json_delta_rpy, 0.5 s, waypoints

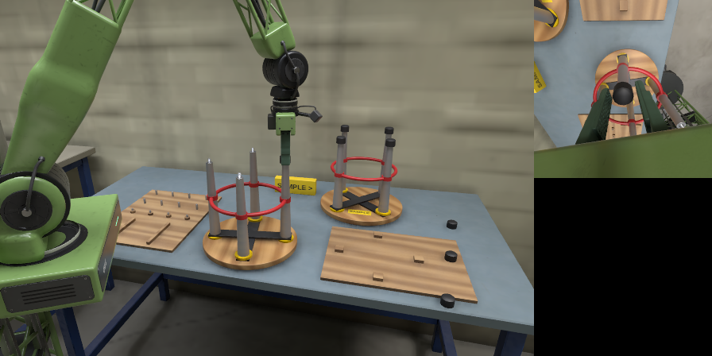R 631 137 253, 0 0 -100, -27 -96 0, 39. Base. Camera 361 -764 584, 22 90 -37, 97 -24 -2

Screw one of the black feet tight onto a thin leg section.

{"arm": {"position": {"x": 0.0, "y": -0.1, "z": 0.0}, "rotation": {"roll": 0.0, "pitch": 0.0, "yaw": 13.3}}}
